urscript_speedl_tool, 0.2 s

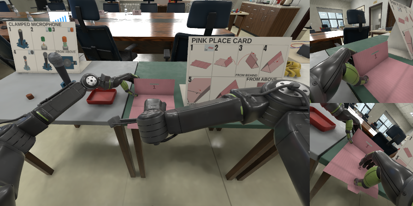R -15 387 348, 1 94 33, 2 -33 94, 44, tips 15 17 125, 21 76 125, 4 76 125, -12 77 122, -28 78 109. L -81 374 524, 69 72 1, -38 38 -84, 45, tips 14 -16 124, 21 -75 126, 4 -78 125, -12 -78 122, -27 -80 109. Base. Camera 1188, 0 67 75, 100 0 0

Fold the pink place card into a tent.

speedl(in_tool([0.000, 0.000, 0.000, 0.00, 0.00, 0.00]), a=5) # right
rq_move(138) # right
set_thumb([0.000, 0.000, 0.000]) # right
set_index([0.000, 0.000, 0.000]) # right
set_middle([0.000, 0.000, 0.000]) # right
set_ring([0.000, 0.000, 0.000]) # right
set_little([0.000, 0.000, 0.000]) # right
speedl(in_tool([0.022, 0.044, 0.010, -0.23, 0.16, 0.18]), a=5) # left
rq_move(135) # left
set_thumb([0.000, 0.000, 0.000]) # left
set_index([0.000, 0.000, 0.000]) # left
set_middle([0.000, 0.000, 0.000]) # left
set_ring([0.000, 0.000, 0.000]) # left
set_little([0.000, 0.000, 0.000]) # left
set_base([0.000, 0.000, 0.00])
